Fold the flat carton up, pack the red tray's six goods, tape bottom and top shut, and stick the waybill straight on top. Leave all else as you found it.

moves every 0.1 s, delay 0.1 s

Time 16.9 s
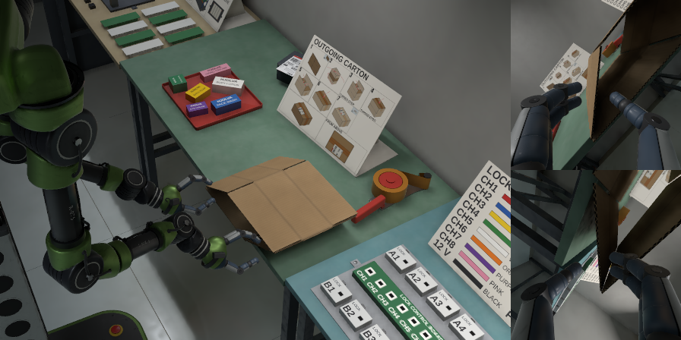C544 R502862550592526530501423564036t500473645i512526647m488526647e401797486 L467862606595500531518582445036t500526646i512473647m488473647e343797588

R514500508t500505500i500495500m500495500 L514500509t500494500i500506500m500506500
R515499509t500505500i500495500m500495500 L515500509t500495500i500506500m500506500
R515499509i500495500m500495500 L515500509t500495500i500505500m500505500
R514499509t500505500i500495500m500495500 L514499509t500495500i500506500m500506500
R514499509t500505500i500495500m500495500 L513499509t500495500i500506500m500506500
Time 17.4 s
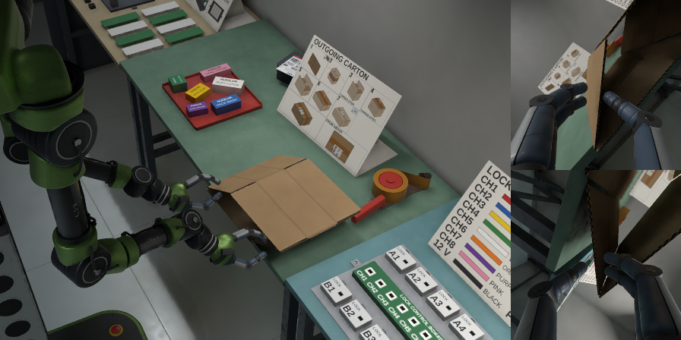C544 R508862554592526530501423564022t500480645i512519647m488518647e405798491 L473862610595500531518582445020t500518646i512481647m488481647e349797589

Ri500495500m500495500 L509499506t500495500i500505500m500505500
R505499503t500505500i500495500m500495500 Lt500495500i500506500m500506500
Rt500504500i500495500m500495500 Lt500495500i500506500m500506500
Rt500505500i500495500m500495500 Lt500495500i500506500m500506500
Rt500505500i500494500m500495500 Lt500494500i500506500m500506500
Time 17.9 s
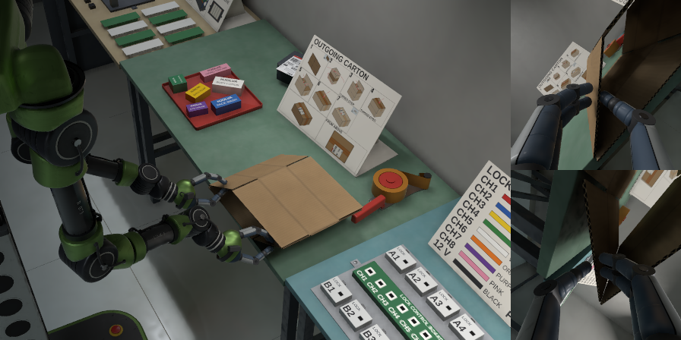C544 R511862556592526530501423564008t500487645i512512647m488511647e407798493 L476862612595500531518582445005t500511646i512489647m488489647e351798589

Rt500505500i500494500m500495500 Lt500499500i500506500m500506500
Rt500501500i500497500m500497500 Lt500489494i500509496m500509496
Rt500511494i500491495m500491495 Lt500477486i500517490m500517490
Rt500522487i500483490m500483490 Lt500469479i500522486m500522486
R499498501499500498500t500530480i500477486m500477486 L499499500498501499500
